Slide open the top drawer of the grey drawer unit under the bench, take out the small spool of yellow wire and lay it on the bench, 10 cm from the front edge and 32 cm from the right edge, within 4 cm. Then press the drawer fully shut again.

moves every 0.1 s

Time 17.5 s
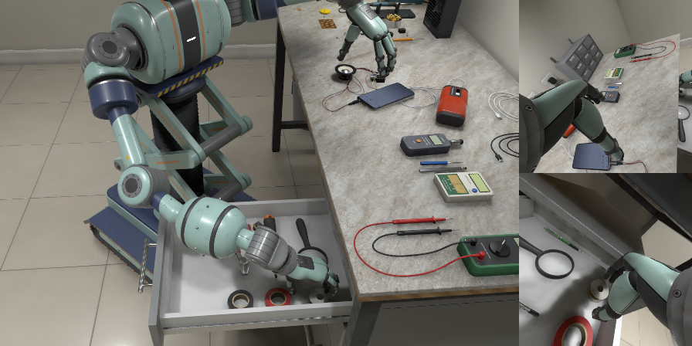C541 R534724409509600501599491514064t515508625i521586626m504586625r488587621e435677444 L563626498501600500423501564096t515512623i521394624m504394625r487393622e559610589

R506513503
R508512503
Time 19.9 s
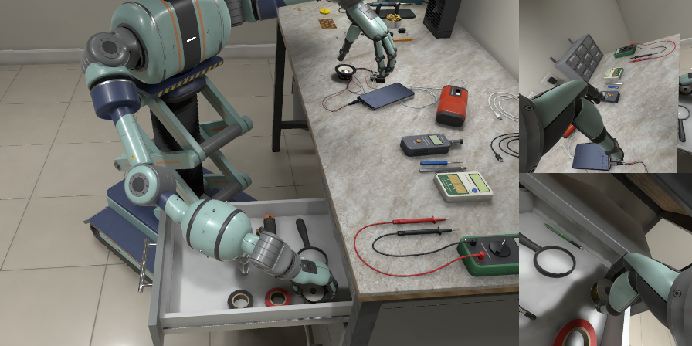C541 R535726410509600501599491515034t516522624i521571625m504571625r488567622e436677445 L563626498501600500423501564096t515512623i521394624m504394625r487393622e559610589

R479455503
R481449506501501500500e484489487
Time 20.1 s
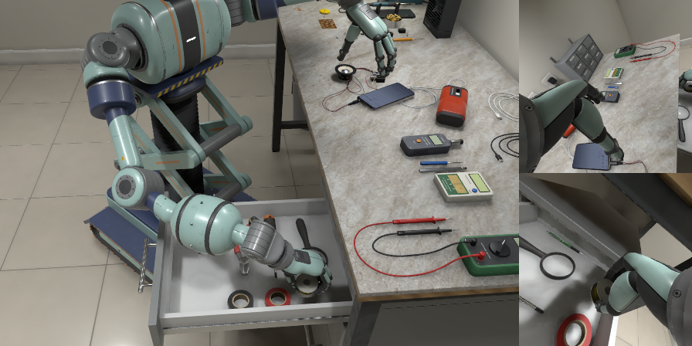C541 R530717410509600501599491515034t516522624i521571625m504571625r488566621e429677442 L563626498501600500423501564096t515512623i521394624m504394625r487393622e559610589

R485447510501505500500e486487487
R490446512500510500500
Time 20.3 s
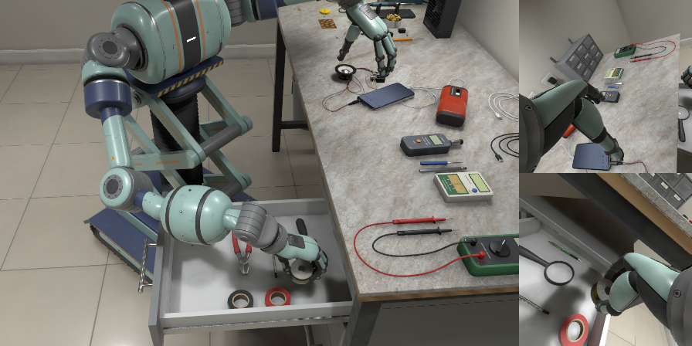C541 R528708411509600501599491513034t516522624i521571625m504571625r488566621e424674438 L563626498501600500423501564096t515512623i521394624m504394625r487393622e559610589

R492446514500510500500
R493445514501508500500
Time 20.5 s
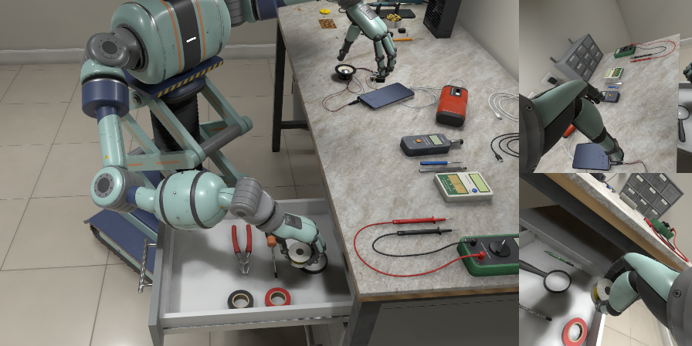C541 R525694414509600500600491503034t516522624i521571625m504571625r488566621e421671436 L563626498501600500423501564096t515512623i521394624m504394625r487393622e559610589

R494446514501508500500
R494446514500508500500
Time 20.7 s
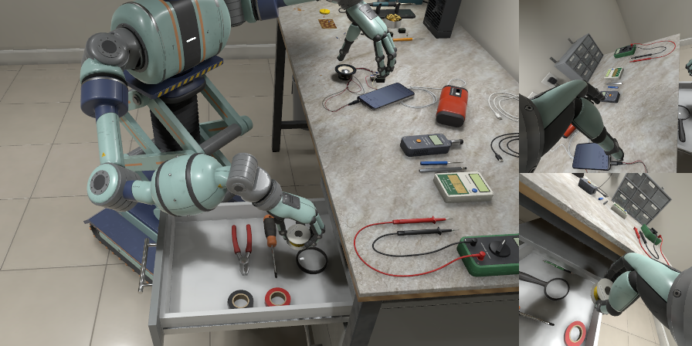C541 R524683417509600500600491497034t516522624i521571625m504571625r488566621e421668434 L563626498501600500423501564096t515512623i521394624m504394625r487393622e559610589

R495446516500508500500t500517496
R497447516500509500500
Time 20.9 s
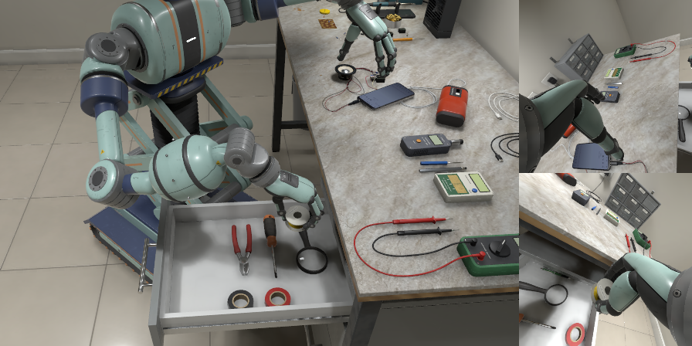C541 R523671420509600499599491491034t516522624i521571625m504571625r488566621e422664433 L563626498501600500423501564096t515512623i521394624m504394625r487393622e559610589

R506450520500510500500
R516455524500509500500
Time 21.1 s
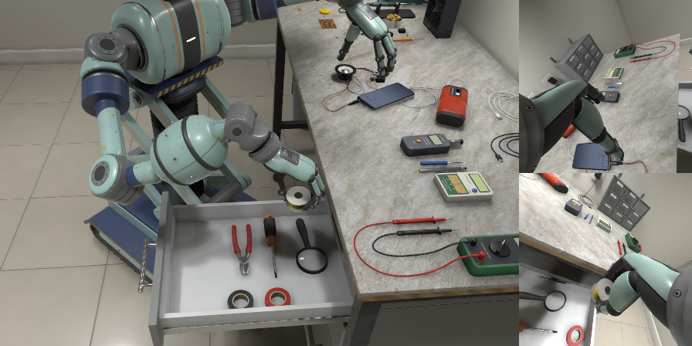C541 R524660424509600498598491484034t515522624i521571625m504571625r488566621e426659432 L563626498501600500423501564096t515512623i521394624m504394625r487393622e559610589

R528466527500507500500
R538478528500506500500
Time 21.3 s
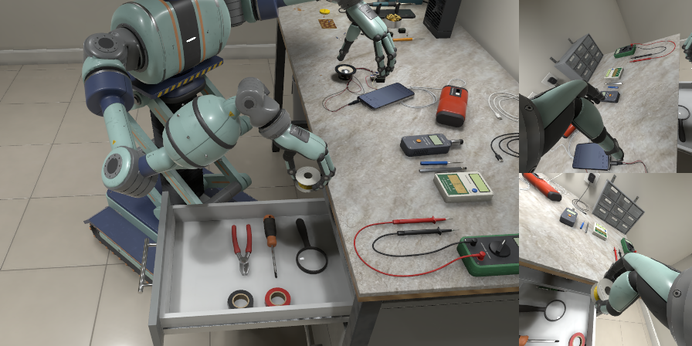C541 R529652430509600498597491478034t515522624i521571625m504571625r488566621e434655434 L563626498501600500423501564096t515512623i521394624m504394625r487393622e559610589

R544489528500505500500
R546496527500505500500
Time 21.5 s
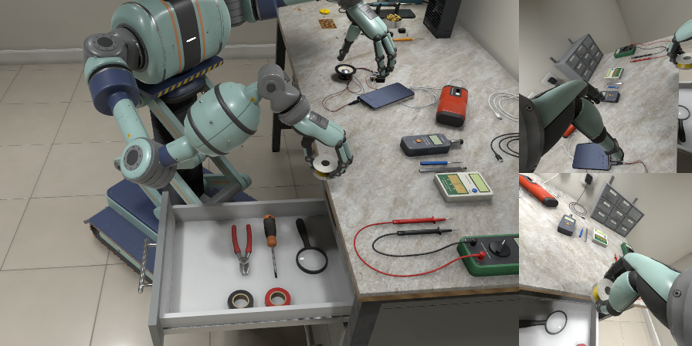C541 R539650436508600498596491474034t515522624i521571625m504571625r488566621e444651437 L563626498501600500423501564096t515512623i521394624m504394625r487393622e559610589

R547501527500506499500
R546504525499506499500
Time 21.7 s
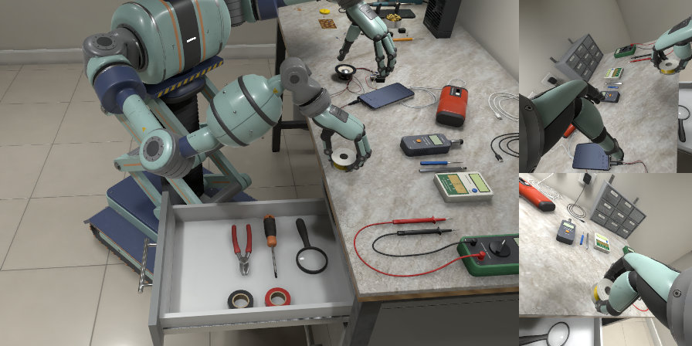C541 R550650442508600498595492470034t515522624i521571625m504571625r488566621e453649442 L563626498501600500423501564096t515512623i521394624m504394625r487393622e559610589

R539511520499504499500
R530518515
